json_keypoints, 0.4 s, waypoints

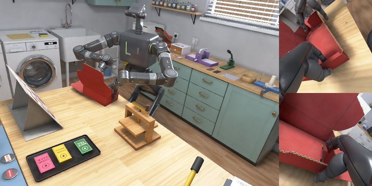R 442 -94 836, 21 -4 -98, 97 -13 21, 95, tips 15 -8 124, 21 103 125, 5 101 126, -14 105 121, -28 102 104. L 475 100 817, 2 -1 -100, 4 100 0, 2, tips 16 -31 124, 18 -49 121, 7 -46 60, -10 -43 56, -22 -42 51. Base. Camera 1471 888 1522, -77 -44 -46, -53 84 10
{"right": {"points": [416.8, -89.4, 953.5, 386.1, -86.5, 824.0, 497.6, -101.8, 848.5], "thumb": [15.2, -8.4, 123.9], "index": [20.9, 102.8, 125.2], "middle": [5.3, 100.8, 125.7], "ring": [-13.8, 105.3, 121.0], "little": [-27.6, 101.8, 103.6]}, "left": {"points": [473.0, 100.8, 936.5, 475.8, 111.1, 816.5, 475.0, 89.2, 816.6], "thumb": [15.7, -30.7, 124.4], "index": [17.5, -49.1, 121.0], "middle": [6.8, -45.9, 59.9], "ring": [-10.0, -43.3, 56.2], "little": [-22.2, -41.9, 50.7]}, "base": [0.0, 0.0, 0.000]}

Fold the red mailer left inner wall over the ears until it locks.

{"right": {"points": [417.9, -91.4, 948.8, 386.3, -86.8, 819.4, 498.3, -104.1, 843.3], "thumb": [15.1, -8.4, 123.9], "index": [21.0, 102.6, 125.2], "middle": [-7.8, 116.9, 120.7], "ring": [-6.7, 83.8, 123.0], "little": [-27.6, 102.1, 103.9]}, "left": {"points": [473.0, 104.5, 918.2, 473.4, 112.9, 798.1, 472.6, 92.9, 798.3], "thumb": [17.7, -55.5, 115.5], "index": [18.5, -41.9, 117.9], "middle": [6.5, -45.5, 62.8], "ring": [-10.0, -42.8, 56.3], "little": [-22.0, -41.9, 50.5]}, "base": [0.0, -0.1, 0.000]}
